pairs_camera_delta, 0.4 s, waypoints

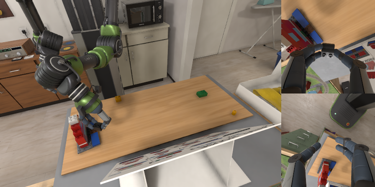R -422 -29 724, 9 76 65, 67 -52 52, 37, tips 0 -28 146, 12 27 146, -12 27 146. L -158 117 515, 8 75 65, 95 13 -27, 25, tips 0 20 144, 12 -22 146, -12 -22 146. Camera 547, -9 -76 -64

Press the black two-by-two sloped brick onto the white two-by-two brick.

R: position x=+0 y=+0 z=+0 rotation rx=+0.0 ry=+0.2 rz=-0.1 grip=-1 thumb thumb_x=+0 thumb_y=+0 thumb_z=+0 index index_x=+0 index_y=+0 index_z=+0 middle middle_x=+0 middle_y=-1 middle_z=+0 | L: position x=-93 y=-43 z=+4 rotation rx=+4.0 ry=+27.3 rz=+24.6 grip=-14 thumb thumb_x=+0 thumb_y=-27 thumb_z=-12 index index_x=+0 index_y=+24 index_z=-9 middle middle_x=+0 middle_y=+24 middle_z=-9
